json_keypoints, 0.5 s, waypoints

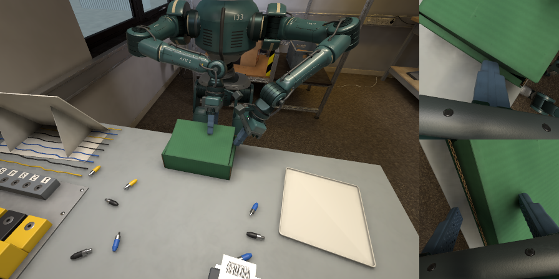R 476 25 111, 35 0 -94, 93 -4 35, 75. L 515 124 88, 16 -42 -89, -94 -33 -1, 0. Base. Camera 1048 123 581, -72 -14 -68, -19 98 0
{"right": {"points": [433.7, 24.9, 223.4, 431.9, 26.7, 94.4, 520.5, 22.6, 127.9]}, "left": {"points": [496.4, 175.3, 194.9, 505.8, 121.2, 87.8, 524.7, 127.8, 88.0]}, "base": [0.0, 0.0, 0.000]}

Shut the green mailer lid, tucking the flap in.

{"right": {"points": [445.3, 25.0, 198.7, 421.2, 27.3, 72.2, 513.2, 23.1, 89.2]}, "left": {"points": [496.8, 174.3, 182.4, 505.7, 121.8, 74.4, 524.7, 128.5, 74.6]}}
